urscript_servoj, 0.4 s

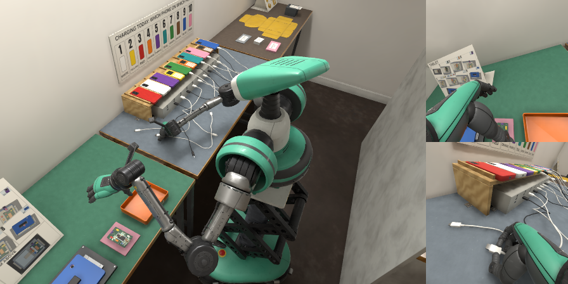R joints 74 17 -89 84 25 -95 146, 585 -44 -4, 39 17 -90, 39 -92 0, 4, tips 18 33 106, 18 60 107, 6 44 70, -10 40 62, -21 39 56. L joints 6 54 33 124 53 -96 36, 436 428 203, 7 -16 -98, -91 -42 0, 96, tips 15 12 123, 21 -106 124, 4 -106 125, -13 -107 122, -28 -104 102. Torso joints 228. Base. Camera -66 763 1014, 27 -64 -72, -89 -45 6
servoj([1.2877, 0.2957, -1.5576, 1.4704, 0.4442, -1.6531, 2.5454]) # right
rq_move(245) # right
set_thumb([0.018, 0.033, 0.106]) # right
set_index([0.018, 0.060, 0.107]) # right
set_middle([0.006, 0.044, 0.070]) # right
set_ring([-0.010, 0.040, 0.062]) # right
set_little([-0.021, 0.039, 0.056]) # right
servoj([0.0966, 0.9374, 0.5708, 2.1692, 0.9293, -1.6757, 0.6342]) # left
rq_move(0) # left
set_thumb([0.015, 0.012, 0.123]) # left
set_index([0.021, -0.106, 0.124]) # left
set_middle([0.004, -0.106, 0.125]) # left
set_ring([-0.013, -0.107, 0.122]) # left
set_little([-0.028, -0.104, 0.102]) # left
set_torso([0.228])
set_base([0.000, 0.000, 0.0000])

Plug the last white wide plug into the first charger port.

servoj([1.3023, 0.2973, -1.5683, 1.4724, 0.4589, -1.6521, 2.5514]) # right
rq_move(255) # right
set_thumb([0.019, 0.050, 0.097]) # right
set_index([0.022, 0.043, 0.097]) # right
set_middle([0.006, 0.044, 0.065]) # right
set_ring([-0.010, 0.040, 0.058]) # right
set_little([-0.021, 0.040, 0.052]) # right
servoj([0.0975, 0.9381, 0.5702, 2.1686, 0.9298, -1.6758, 0.6345]) # left
